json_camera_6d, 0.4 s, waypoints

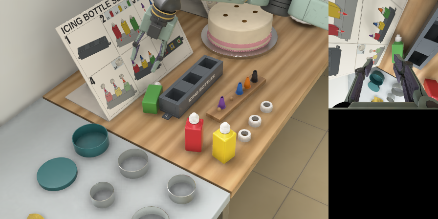R -53 -143 1243, -32 71 63, 91 41 0, 54. Base. Camera 869, -5 -75 -66
{"arm": {"position": [-0.053, -0.143, 1.243], "rotation": [0.258, -0.574, 0.777, 0.911, 0.412, 0.001], "gripper": 0.054}, "base": [0.000, 0.000, 0.000]}

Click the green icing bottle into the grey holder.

{"arm": {"position": [-0.049, -0.148, 1.257], "rotation": [0.694, -0.256, 0.673, 0.670, 0.572, -0.474], "gripper": 0.054}, "base": [0.000, 0.000, 0.000]}
